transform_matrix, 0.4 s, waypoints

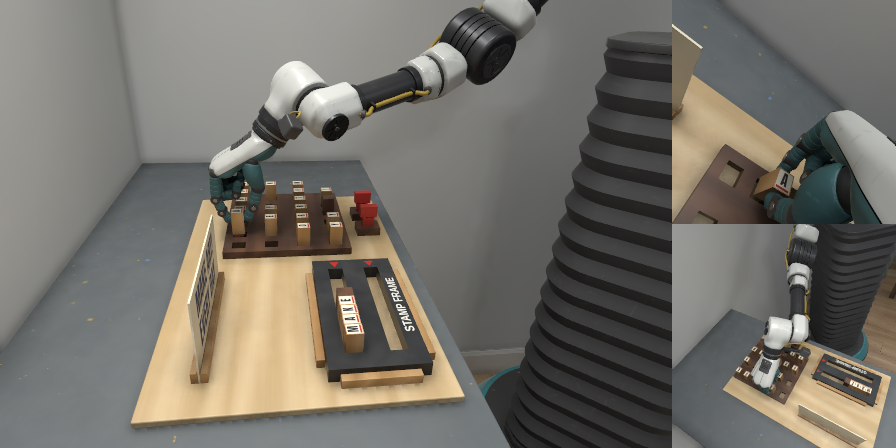R 525 -556 57, 0 0 -100, 71 -70 0, 7, tips 15 31 124, 15 62 125, 7 44 69, -10 40 61, -21 40 56. Base. Camera 968 -14 387, -71 -54 -45, -62 79 3
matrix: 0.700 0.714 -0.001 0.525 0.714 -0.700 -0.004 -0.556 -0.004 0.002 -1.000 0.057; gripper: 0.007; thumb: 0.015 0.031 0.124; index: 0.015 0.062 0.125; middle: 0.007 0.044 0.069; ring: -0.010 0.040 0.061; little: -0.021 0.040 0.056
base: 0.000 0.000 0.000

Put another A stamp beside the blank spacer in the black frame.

matrix: 0.702 0.712 0.000 0.526 0.712 -0.702 0.001 -0.544 0.000 -0.001 -1.000 0.100; gripper: 0.000; thumb: 0.016 0.041 0.121; index: 0.017 0.052 0.122; middle: 0.007 0.044 0.065; ring: -0.010 0.041 0.058; little: -0.021 0.041 0.053
base: 0.000 0.000 0.001
